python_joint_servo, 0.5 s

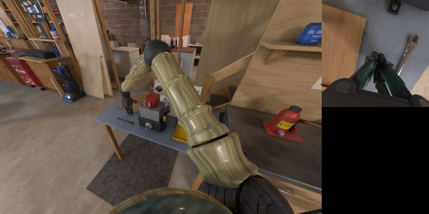R joints 118 9 15 75 -25 -47 -19, 903 -201 39, 0 0 -100, -58 81 0, 3. Torso joints 599. Base. Head -32 38. Camera 123 -46 681, 67 -42 -62, -53 -85 0
arm.servo_j([2.055, 0.156, 0.265, 1.307, -0.432, -0.814, -0.327])
arm.gripper.move(0.003)
torso.move(0.599)
base.move(0.000, 0.000, 0.000)
head.move(-0.560, 0.663)

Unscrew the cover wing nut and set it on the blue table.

arm.servo_j([2.046, 0.155, 0.264, 1.304, -0.433, -0.808, -0.327])
arm.gripper.move(0.000)
head.move(-0.557, 0.662)
